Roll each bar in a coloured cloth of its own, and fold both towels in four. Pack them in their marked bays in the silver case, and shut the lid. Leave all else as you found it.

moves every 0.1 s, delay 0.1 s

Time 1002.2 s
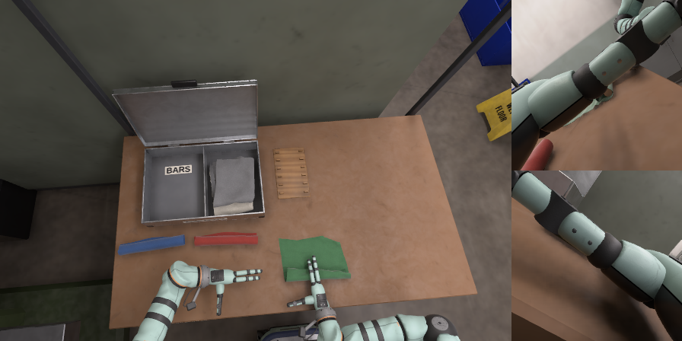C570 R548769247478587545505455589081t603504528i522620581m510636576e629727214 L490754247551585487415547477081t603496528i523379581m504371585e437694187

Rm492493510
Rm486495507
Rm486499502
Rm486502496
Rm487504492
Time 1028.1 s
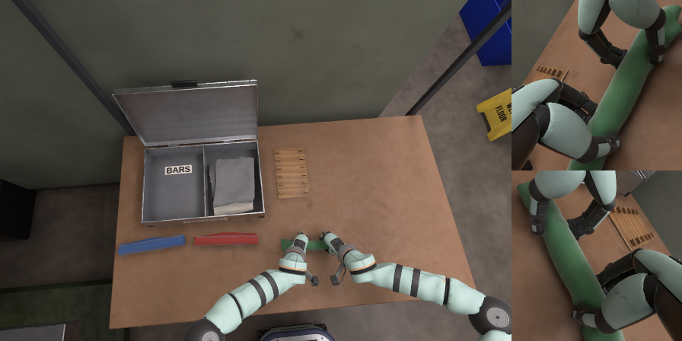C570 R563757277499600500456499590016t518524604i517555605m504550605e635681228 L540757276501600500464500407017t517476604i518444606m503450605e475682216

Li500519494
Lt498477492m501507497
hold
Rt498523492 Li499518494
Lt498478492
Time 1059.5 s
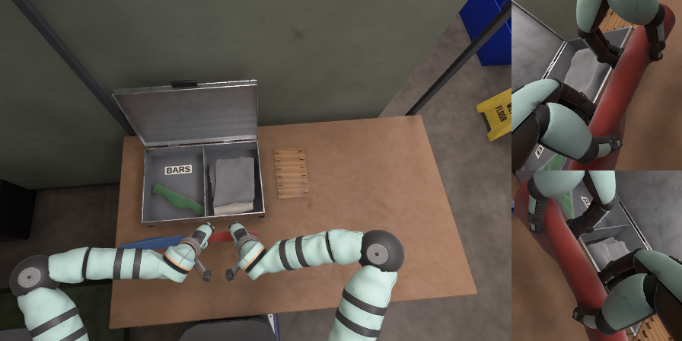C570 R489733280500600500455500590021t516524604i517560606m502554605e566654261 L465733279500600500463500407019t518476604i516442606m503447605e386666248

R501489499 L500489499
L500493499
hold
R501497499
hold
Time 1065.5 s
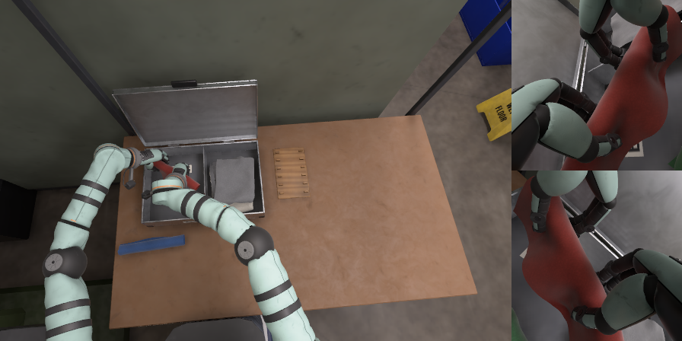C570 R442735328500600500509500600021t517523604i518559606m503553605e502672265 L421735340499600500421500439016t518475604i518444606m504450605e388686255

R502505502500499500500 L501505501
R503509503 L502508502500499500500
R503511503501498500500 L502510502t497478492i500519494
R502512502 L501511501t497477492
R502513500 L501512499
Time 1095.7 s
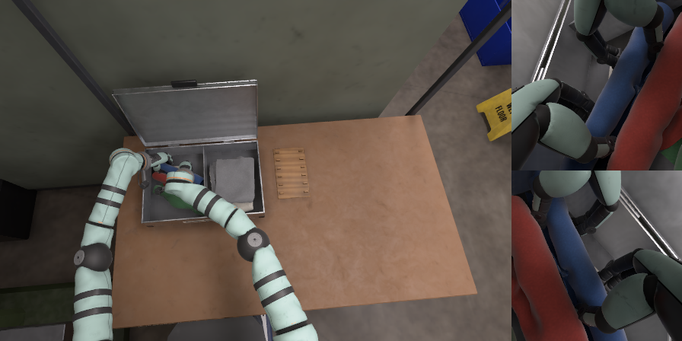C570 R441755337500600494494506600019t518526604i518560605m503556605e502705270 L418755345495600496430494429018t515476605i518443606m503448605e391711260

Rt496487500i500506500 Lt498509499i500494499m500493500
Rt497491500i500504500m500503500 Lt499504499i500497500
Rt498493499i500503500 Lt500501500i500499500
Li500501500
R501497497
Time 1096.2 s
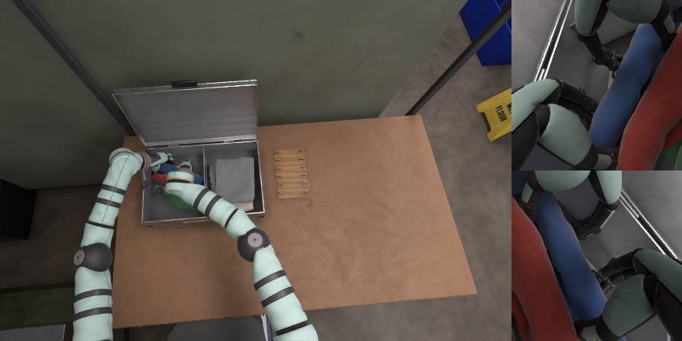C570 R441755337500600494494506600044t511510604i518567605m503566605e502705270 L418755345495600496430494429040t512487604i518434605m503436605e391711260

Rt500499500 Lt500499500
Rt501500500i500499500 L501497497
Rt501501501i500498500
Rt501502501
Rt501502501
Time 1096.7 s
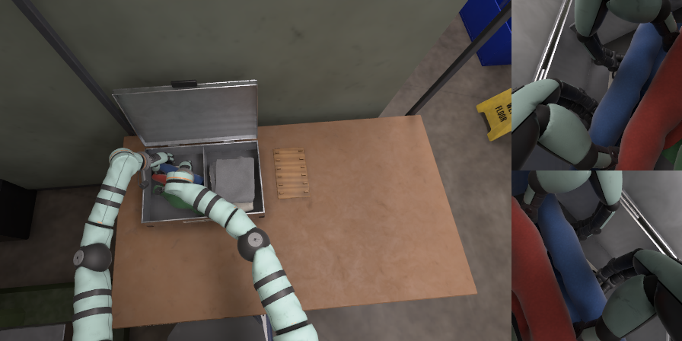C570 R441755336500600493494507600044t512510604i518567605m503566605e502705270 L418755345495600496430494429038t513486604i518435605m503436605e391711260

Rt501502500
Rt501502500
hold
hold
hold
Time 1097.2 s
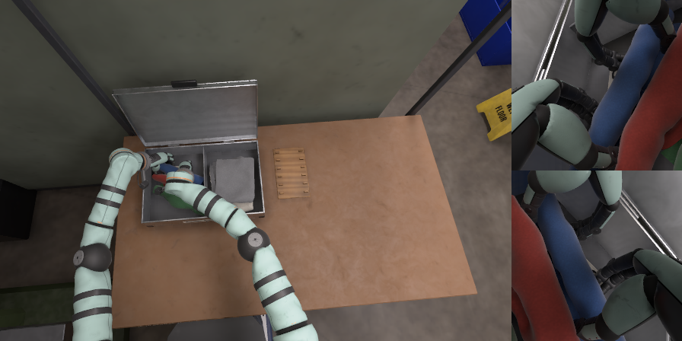C570 R441755336500600493494507600041t512513605i518566605m503566605e502705270 L418755345495600496430494429038t513486604i518435605m503436605e391711260

hold
hold
R502497497 L501497497
L501497496
R502497497
R502498497
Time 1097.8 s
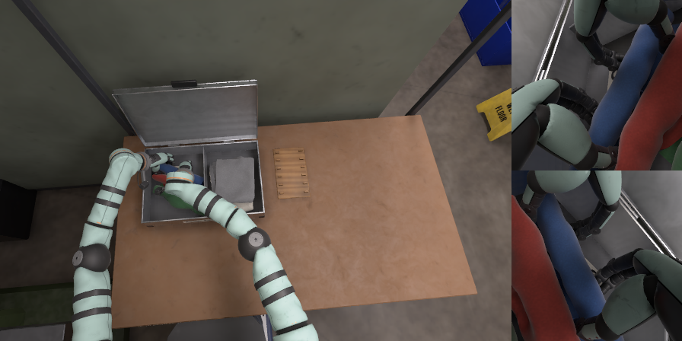C570 R441755336500600493494507600041t512513605i518566605m503566605e502705270 L418754345495600496430494429038t513486604i518435605m503436605e390712259

hold
hold
R501497498 L501497498
R501496498 L501496498
R502494498 L501494497
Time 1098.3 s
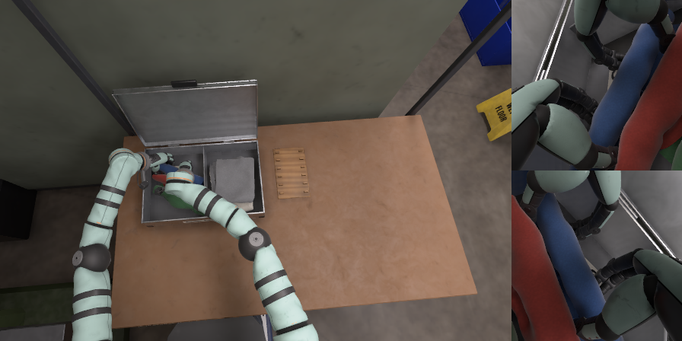C570 R441755336500600493494507600041t513513605i518566605m503566605e503705270 L418754345495600496430494429038t513486604i518435605m503436605e390711259

R502491498 L501491497
R502489497 L501489498
R502487498 L501487498
R502486498 L501485498
R502485498 L501484498
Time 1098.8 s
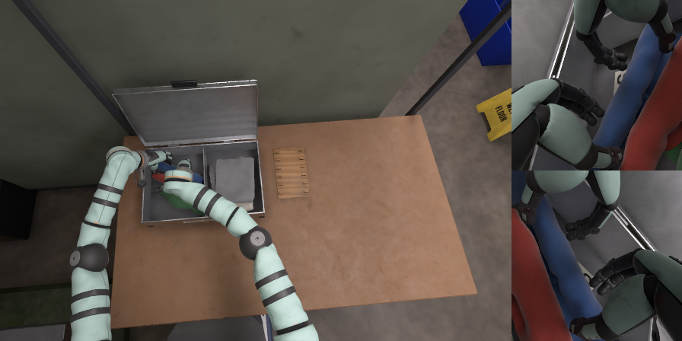C570 R441750336500600494494506600040t513513605i518566605m503566605e503703270 L418750344495600496430494429038t513486604i518435605m503436605e389710260

R502482497501500500500 L501482497
R502477496502500500500e504488501 L501478496501500499500
R502475495503500500500 L501475495502500498500
R502474495503500500500 L501474495502500497500
R502476496503500501500 L501477496502500498500
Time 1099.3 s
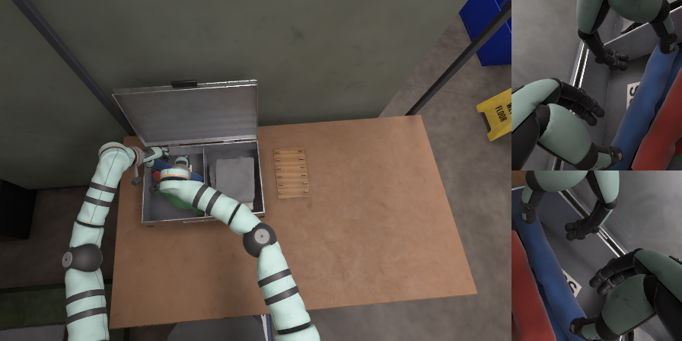C570 R441739335500600497494503600040t513513605i518566605m503566605e506698272 L418739344497600498430496429038t513486604i518435605m503436605e387706259

R502480497 L501480496502500498500
R502486497501500500500 L501485497
R501490497 L501490497
R501493498501500500500 L501494498
hold
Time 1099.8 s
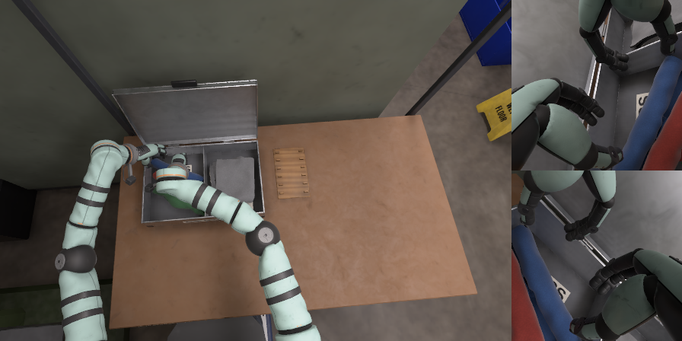C570 R441731334500600500494500600040t513513605i518566605m503566605e508694272 L418731343500600500430500429038t513486604i518435605m503436605e384703258

L502498498
hold
L501499498501500500500
hold
R502497498 L501496498
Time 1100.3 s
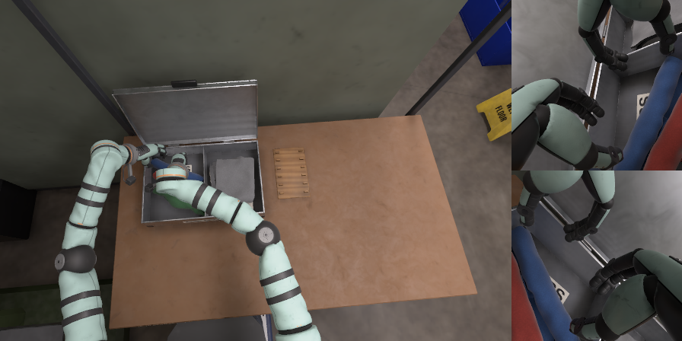C570 R441731334500600500494500600040t513513605i518566605m503566605e508694272 L419731343500600500430500429038t513486604i518435605m503436605e384703258

R502490498e495500496 L501489498e508493501
R501480497501500500500e491498490 L501480497e514485499
R501474497e487493486 L502474496501500500500e519479498
R502476496e485490485 L502475497e521477499
R502481497e485490485 L501480498e523477500
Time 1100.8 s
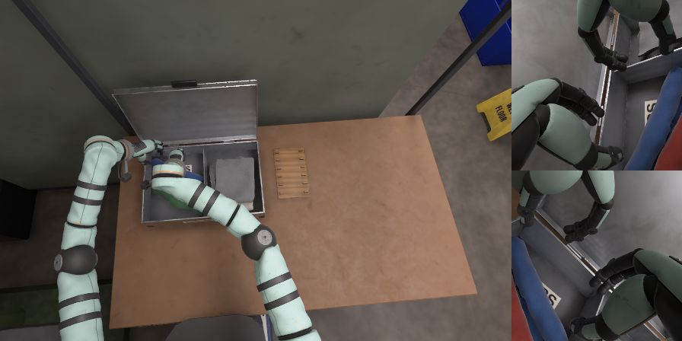C570 R441723334499600501494499600040t513513605i518566605m503566605e505692269 L419723343500600501429501429038t513486604i518435605m503436605e387698257

R502488500e485491485 L501488499499500500500e522479500
R502497501499500500500e487499489 L501497500e517489501
R501502500e492504495 L501501500e510499502
hold
R501497499
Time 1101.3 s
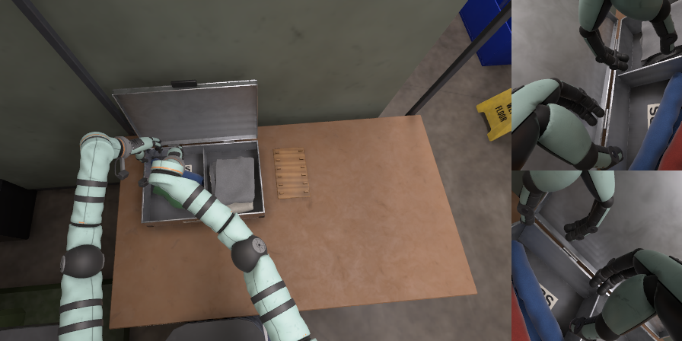C570 R441719334500600499494501600040t513513605i518566605m503566605e499690263 L418719343501600500429500429038t513486604i518435605m503436605e395691257

hold
Rt500497500i500502500m500502500
R503495497502500500500t500492500i500508500m500508500 L500497496
R505493497504499501500t500486500i500513500m500513500 L498497496500499500500
R507489497506498501500t500487500i500512500m500512500 L494495494500498500500
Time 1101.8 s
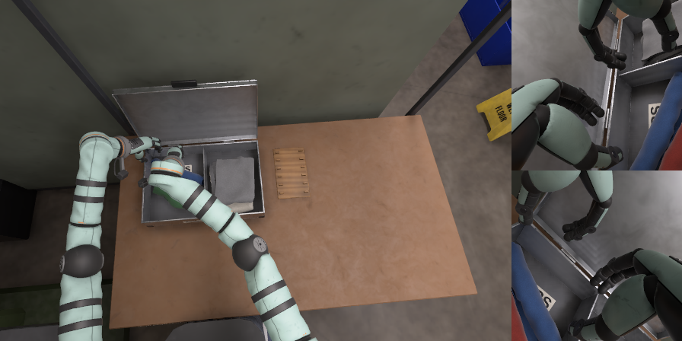C570 R442718334500600502494498600049t513509605i518570605m503570605e500690263 L418718343500600500430501429038t513486604i518435605m503436605e395691257

R509484497508497501500m500508500 L490493492501497500500
R511479496511497501500 L486491491501496499500
R512477495513496502500 L484491490501496499500
R513476495513495502500 L484490489501496499500
R514476496513495502500 L483491490501496499500
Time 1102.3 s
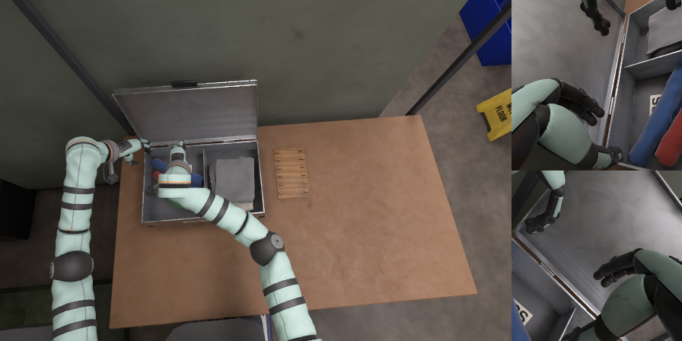C570 R446708334496598522488478597070t512498605i518580605m503581605e511697266 L410715339501600502434502425038t513486604i518435605m503436605e387695254

R514476498514496502500 L483491490501496499500
R513477499514496502500 L483491490501496499500
R512477500513496502500 L482491489502495499500
R511477502513496502500 L481491489502495499500
R510477505514496503500 L480491489501495499500
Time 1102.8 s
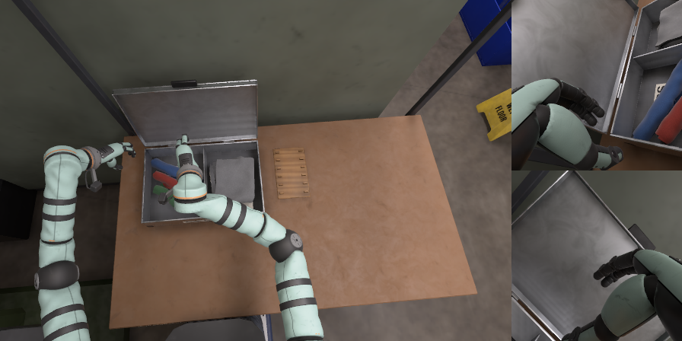C570 R452697334490590543482455588070t512498605i518580605m503581605e523700268 L401711335503600505441506420038t513486604i518435605m503436605e377697248

R510478507514495504500 L479490488502494499500
R510479508513495504500e520495502 L479491488502494499500
R509478508513496504500e518494501 L480491488502495499500
R509478509514496504500 L480491488502495499500
R510479509514496504500 L479491488502494499500
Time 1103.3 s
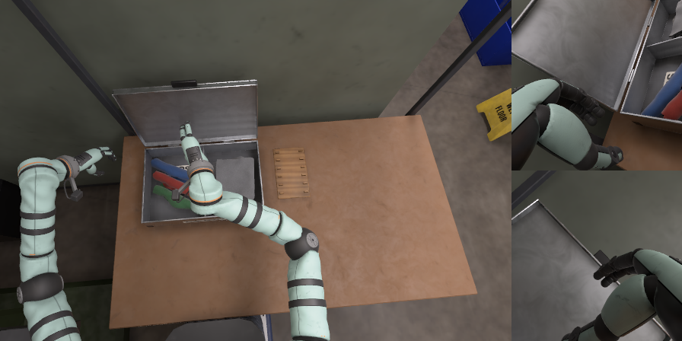C570 R457683340479573565479431570070t512498605i518580605m503581605e533699269 L388707328504599510451511414038t513486604i518435605m503436605e368699241

R509481508512496504500 L481492489501495499500
R507483507510496504500 L485492491501496499500
R506488505507498503500 L489495494501497499500
R505492502505499502500 L494496496501498499500
hold
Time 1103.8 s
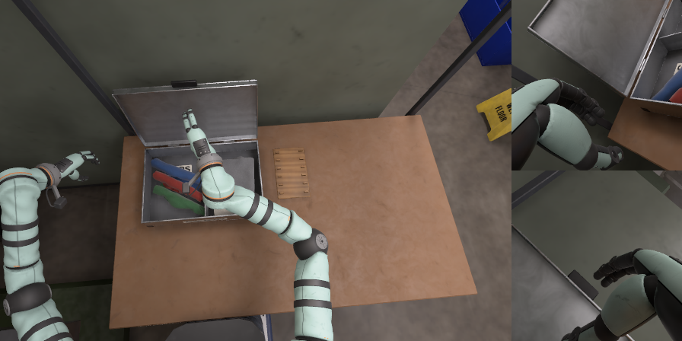C570 R460675344471559576479419555070t512498605i518580605m503581605e539698269 L380704324505599513458514410038t513486604i518435605m503436605e361699235

hold
R501498499 L501498498
hold
Rt500502500i500497500m500498500
R501498501t500504500i500495500m500495500
R500497504t500504500i500495500
R499496508t500504500i500495500m500495500
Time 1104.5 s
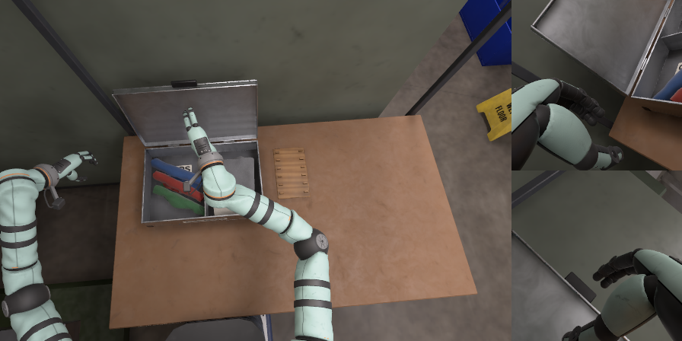C570 R460674345470557577480418553064t513500605i518577605m503578605e540698269 L379704324506599513458514410038t513486604i518435605m503436605e361699235

R498495513t500504500i500497500m500496500
R497494518500501500500t500502500m500499500
R496494521t500512500i500492500m500496500
R495493522500501500500t500500499i500499500m500499500
R495493521t500509500i500495500m500496500
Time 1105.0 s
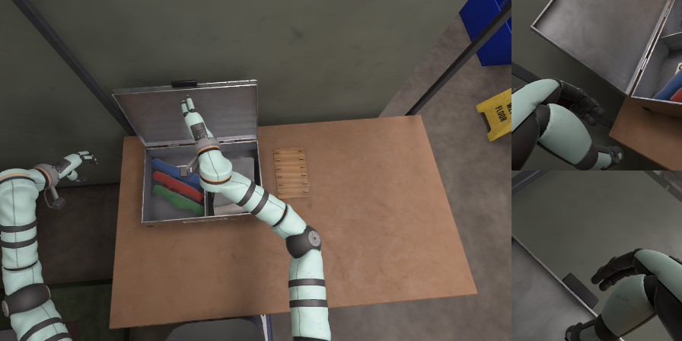C570 R458672354471557577480418554055t513505605i518572605m503574605e534693270 L379704324506599513458514410038t513486604i518435605m503436605e361699235

R496493521500501500500t500496500i500504500m500501500e480481502
R496494521e478480501
R497495519500501500500t500496500e478484499
R498497515500502500500e478487498
R499499513
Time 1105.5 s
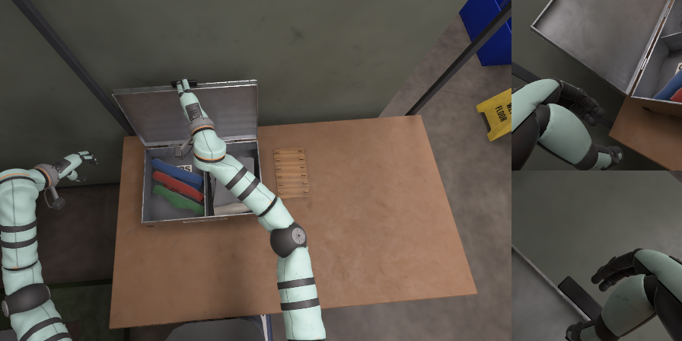C570 R455670367473558577481418554054t513506605i518572605m503573605e523684271 L379704324506599513458514410038t513486604i518435605m503436605e361699235

R499500513500501500500
R499502510
R500503506
R501504503
R502505502
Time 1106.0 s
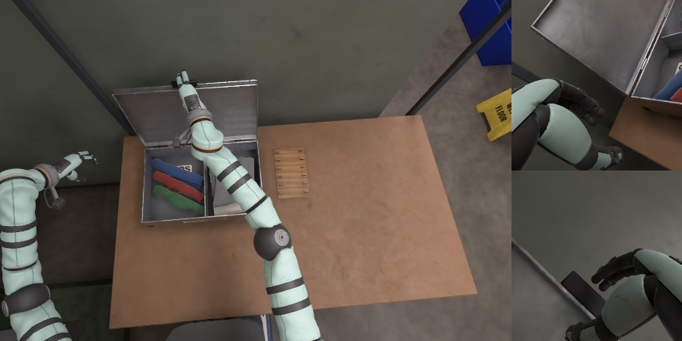C570 R453672374474558577481419555055t513506605i518573605m503573605e513679269 L379704324506599513458514410038t513486604i518435605m503436605e361699235

R502506502
R501506501
R502505500499501500500
R502504499
R502502499
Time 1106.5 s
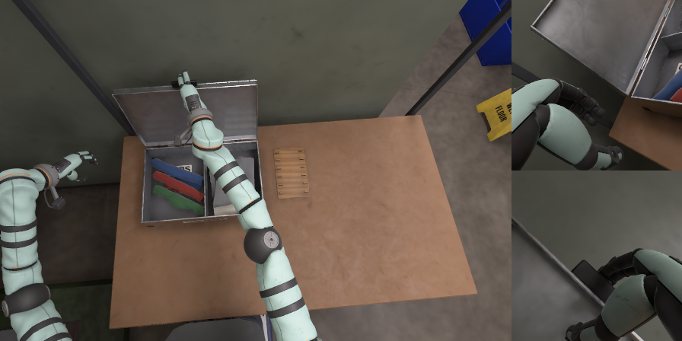C570 R453676377474559577482419556055t513506605i518573605m503573605e507678267 L379704324506599513458514410038t513486604i518435605m503436605e361699235

R502501497
hold
hold
hold
hold
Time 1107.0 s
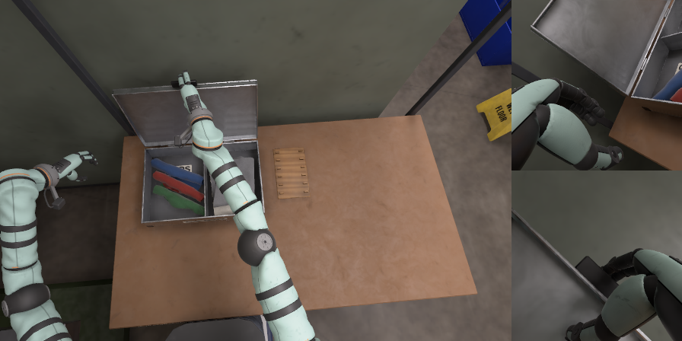C570 R453677377475559577482419556055t513506605i518573605m503573605e504676266 L379704324506599513458514410038t513486604i518435605m503436605e361699235

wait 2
Rt500505500i500495500m500495500
R503498495499500499500
R503496494497500499500i500495500m500495500
R503496492496500499500t500504500i500496500m500496500
R503495490495500499500t500507499i500495499m500497499
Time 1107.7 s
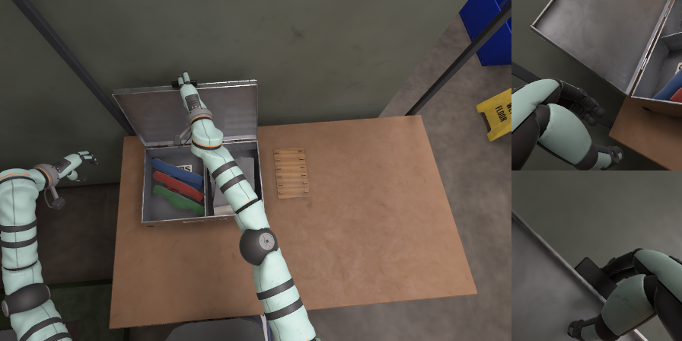C570 R453676377475561575481421558045t513510605i518568605m503568605e505676266 L379704324506599513458514410038t513486604i518435605m503436605e361699235

R503495489495499498500t501518497i500488498m500494498
R503495488495499498500t502527493i499480497m500491498
R503495486494500498500t500496501i500499501m500500501
R503495486494500498500
R503496487494500498500t499483503i500506501m500505501
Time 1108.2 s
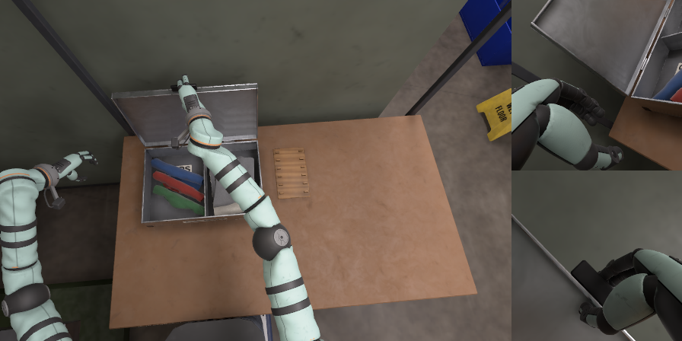C570 R454675372478570568478428566024t514526603i517563605m503562605e513677269 L379704324506599513458514410038t513486604i518435605m503436605e361699235

R502495488494500498500i500502500
R502494487494500499500i500499500
R502494487495500498500i501497500
R502495487495499498500i501495500
R502495488495499498500
